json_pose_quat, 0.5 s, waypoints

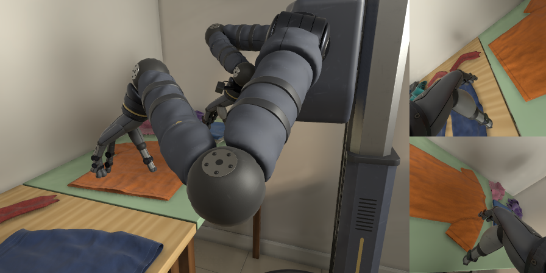R 330 -93 902, 0 0 -100, 93 -37 0, 96, tips 15 -12 123, 21 106 124, 4 106 125, -13 107 122, -28 104 102. L 416 305 931, -11 0 -99, -99 -11 11, 96, tips 15 12 123, 21 -106 124, 4 -106 125, -13 -107 122, -28 -104 102. Base. Camera 35 823 1201, 33 -89 -31, -94 -34 -4
{"right": {"position": [0.330, -0.093, 0.902], "rotation": [0.001, -0.826, -0.563, 0.000], "gripper": 0.096, "thumb": [0.015, -0.012, 0.123], "index": [0.021, 0.106, 0.124], "middle": [0.004, 0.106, 0.125], "ring": [-0.013, 0.107, 0.122], "little": [-0.028, 0.104, 0.102]}, "left": {"position": [0.416, 0.305, 0.931], "rotation": [0.036, 0.744, -0.666, -0.043], "gripper": 0.096, "thumb": [0.015, 0.012, 0.123], "index": [0.021, -0.106, 0.124], "middle": [0.004, -0.106, 0.125], "ring": [-0.013, -0.107, 0.122], "little": [-0.028, -0.104, 0.102]}, "base": [0.000, 0.000, 0.000]}

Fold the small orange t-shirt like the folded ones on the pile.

{"left": {"position": [0.395, 0.193, 0.903], "rotation": [-0.001, 0.713, -0.702, -0.001]}}
